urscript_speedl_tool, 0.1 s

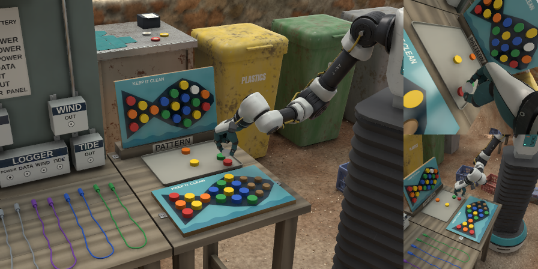R 89 787 1502, 7 99 12, -82 -1 58, 14, tips 15 26 124, 15 65 125, 7 44 66, -9 41 58, -21 40 53. Base. Camera 850, 0 44 90, 100 -1 0

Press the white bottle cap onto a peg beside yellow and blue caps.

speedl(in_tool([0.126, -0.204, -0.018, -0.01, 0.00, -0.06]), a=5)
rq_move(255)
set_thumb([0.000, 0.000, 0.000])
set_index([0.000, 0.000, 0.000])
set_middle([0.000, 0.005, -0.014])
set_ring([0.000, 0.000, 0.000])
set_little([-0.002, 0.004, -0.012])
set_base([0.000, 0.000, 0.00])
